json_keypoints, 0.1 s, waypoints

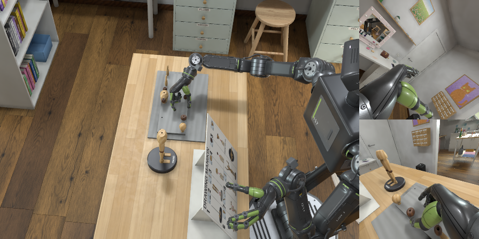R 544 -398 71, -4 69 -72, 100 8 1, 33, tips 15 13 124, 15 80 125, 7 44 74, -10 40 66, -22 39 60. L 555 303 486, 98 -22 2, -22 -97 -9, 96, tips 15 12 123, 21 -106 124, 4 -106 125, -13 -107 122, -28 -104 102. Base. Camera 839 824 1599, -14 -60 -79, -98 20 3
{"right": {"points": [549.4, -480.6, 157.9, 517.7, -400.2, 70.6, 570.8, -396.0, 71.4], "thumb": [15.2, 13.4, 124.5], "index": [14.9, 79.8, 125.1], "middle": [6.7, 43.5, 73.9], "ring": [-9.9, 40.0, 65.9], "little": [-21.7, 39.4, 59.6]}, "left": {"points": [438.4, 329.7, 483.1, 542.7, 246.9, 480.2, 568.0, 359.6, 491.1], "thumb": [15.0, 12.0, 123.1], "index": [21.1, -105.7, 124.2], "middle": [4.0, -106.2, 125.3], "ring": [-12.6, -106.9, 121.5], "little": [-28.1, -104.4, 102.2]}, "base": [0.0, 0.0, 0.000]}

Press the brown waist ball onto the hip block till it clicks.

{"right": {"points": [546.7, -453.0, 126.4, 520.5, -372.4, 38.9, 562.9, -369.1, 39.4], "thumb": [15.2, 20.8, 124.5], "index": [14.8, 71.1, 125.2], "middle": [6.7, 43.6, 74.0], "ring": [-10.2, 40.2, 65.3], "little": [-21.5, 39.4, 59.6]}, "left": {"points": [438.2, 329.7, 483.1, 542.6, 246.8, 480.3, 567.9, 359.5, 491.1]}, "base": [0.0, 0.2, 0.000]}
